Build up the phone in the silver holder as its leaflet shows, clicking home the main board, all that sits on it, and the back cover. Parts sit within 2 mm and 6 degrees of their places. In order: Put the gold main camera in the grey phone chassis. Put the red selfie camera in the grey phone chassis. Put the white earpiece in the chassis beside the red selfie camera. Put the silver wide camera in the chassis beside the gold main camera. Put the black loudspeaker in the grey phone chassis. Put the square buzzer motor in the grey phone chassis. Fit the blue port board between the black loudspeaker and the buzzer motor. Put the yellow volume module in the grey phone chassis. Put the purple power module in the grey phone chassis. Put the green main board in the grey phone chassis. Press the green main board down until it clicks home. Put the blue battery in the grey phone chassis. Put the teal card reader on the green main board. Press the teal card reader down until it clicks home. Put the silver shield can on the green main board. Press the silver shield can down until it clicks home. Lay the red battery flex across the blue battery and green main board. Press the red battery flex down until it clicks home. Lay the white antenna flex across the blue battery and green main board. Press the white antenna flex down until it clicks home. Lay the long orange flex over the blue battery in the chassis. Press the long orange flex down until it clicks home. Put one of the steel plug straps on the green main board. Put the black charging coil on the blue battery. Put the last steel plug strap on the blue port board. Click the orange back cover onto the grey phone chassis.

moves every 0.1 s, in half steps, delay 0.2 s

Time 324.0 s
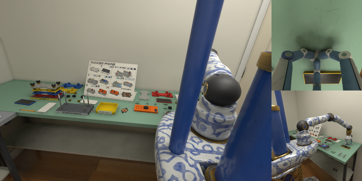C524 R639628499500600500574500433013t500485633i511507633m488508633e601528437

Rt500502500i499498499m502498499
hold
hold
R500482500500498500500
R500462496500492500500
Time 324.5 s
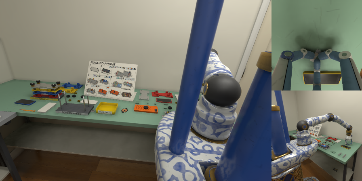C524 R639628499500600500575500434011t500485632i511507631m490507631e601528437

R503438484500478500500i499499500
R505428467500460500500
R510442435498442502500
R514466406498428502500
R517484396498420500500
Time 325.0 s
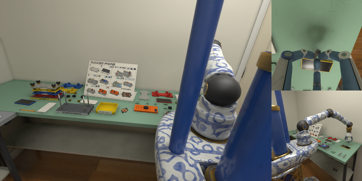C524 R640615495500600501587500451010t500485633i510507632m490507631e600517434

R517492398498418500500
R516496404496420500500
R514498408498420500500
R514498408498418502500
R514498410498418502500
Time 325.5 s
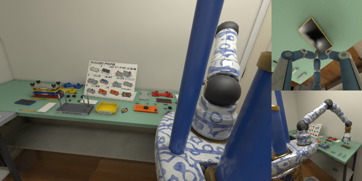C524 R645612469500600501598499521010t500485633i510507632m490507631e606497421

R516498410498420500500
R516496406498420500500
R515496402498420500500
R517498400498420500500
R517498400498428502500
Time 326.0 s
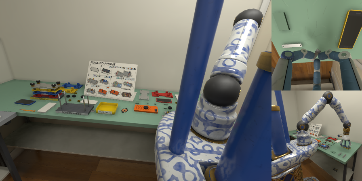C524 R649611444500600501557499582010t500485633i510507632m490507631e615486405

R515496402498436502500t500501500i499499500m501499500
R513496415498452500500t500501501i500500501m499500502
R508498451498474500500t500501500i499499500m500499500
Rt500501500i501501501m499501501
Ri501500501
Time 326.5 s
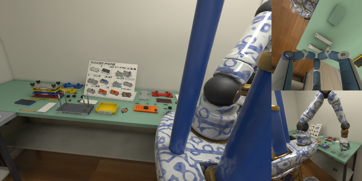C524 R653611419500600501504499600008t500487632i510506632m490506632e622480388

hold
R500498500500500500500t500499500i502501500m498501500
R499486506t500493500i506504500m494503500
R499468514t500488500i510506500m490506500
R497482538500498500500
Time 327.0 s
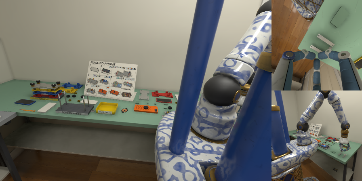C524 R653610419500600500503500600010t500487632i511506632m489507632e622480387

R494518567500494500500
R494548571500494500500
R497562554500496500500
R498560528500496500500
R499552510
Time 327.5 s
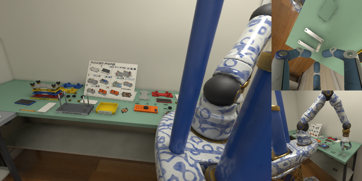C524 R652613432499600500500500600032t500476632i520512633m480512632e622483393

R498534502
hold
hold
R500500500
hold
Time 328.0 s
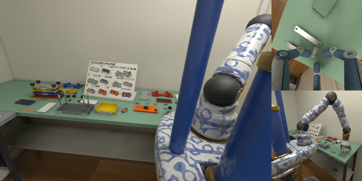C524 R652623435499600500498500600032t500476632i520512633m479512632e626491400

hold
R502504498500504498500
R502508498500506498500
R500512500500506500500
R500510500502506500500
R502510500
R500510500
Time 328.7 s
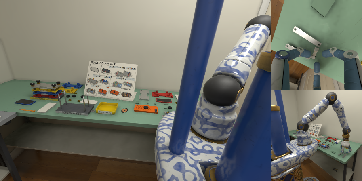C524 R652624434500600500501500600032t500476632i521512633m479512632e626492401

R500510500
R500510500
R500510500
R500510500
R500510500
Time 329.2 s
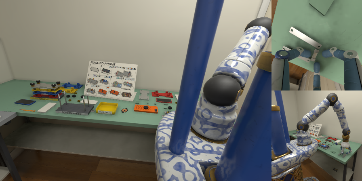C524 R652627434500600500503500600032t500476632i521512633m479512632e627494402

R500498500t500500501
hold
hold
hold
hold
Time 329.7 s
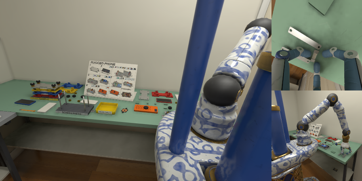C524 R652628435500600500503500600032t500476633i521512632m479512632e628494402

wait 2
R500502500
Rt500506500i495497500m504497500
R500502500t500511500i490494500m509494500
Rt500508500i493496500m507495500
R500504500t500500499i498499499m502499499
Rt500500499i498499498m502499498
Ri498499499m502499499
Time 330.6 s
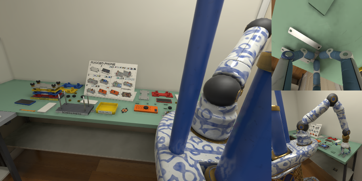C524 R652628435500600500503500600015t500485632i513508632m486508632e628494402

hold
Rt500501500
hold
R500492500i499499500
R500476500
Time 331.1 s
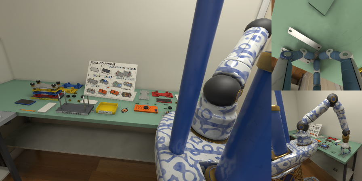C524 R652628435500600500503500600014t500484631i512508631m488507631e628494403

R500458496t500502500
R499440490498498500500
R498436476i499499499
R496444456498496502500i498498499m501499500
R495458440
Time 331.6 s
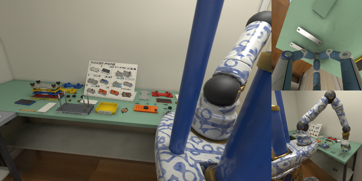C524 R652618433501600500502500600013t500485632i512508632m488507631e625489399

R495474438
R494488454500498500500t500502499
R496498478m501500500
hold
hold
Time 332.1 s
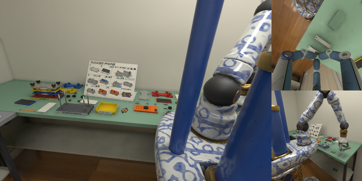C524 R651610420500600500500500600011t500485632i511508632m489506631e620479388

hold
B500501500
B500506500
B501512500
R498498500 B502519500
B502525500
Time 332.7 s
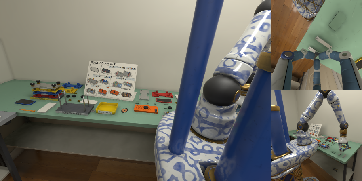C524 R650611420500600500500500600011t500485632i511508632m490506631e620479387

B502531500
B502537500
B503542500
B503547500
B504551500
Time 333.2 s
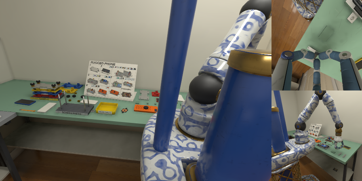C524 R636610422500600500500500600011t500485632i511508632m490506631e605479390

B504555500
B504558501
B504560501
B504561500
B504562500
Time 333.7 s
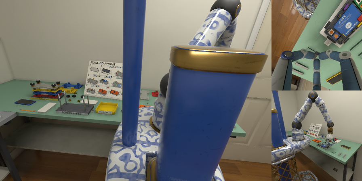C524 R608610427500600500500500600011t500485632i511508632m490506631e578479394

B505563500
B505562500
B504561500
Rt500503499i499497500 B504558500
B504556500
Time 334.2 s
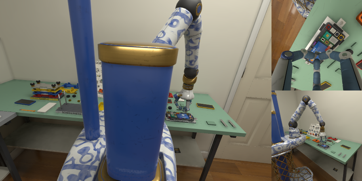C524 R576610432500600500500500600011t500485632i511508632m490506631e545479399

B504553501
B503548500
B503544500
B502539500
B502533500
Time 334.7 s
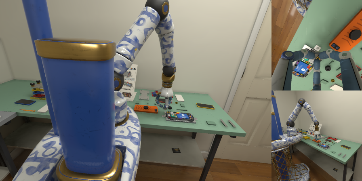C524 R547610436500600500500500600011t500486632i512508633m490506631e517479404

B502527500
B502521500
B501515500
B500508500
hold
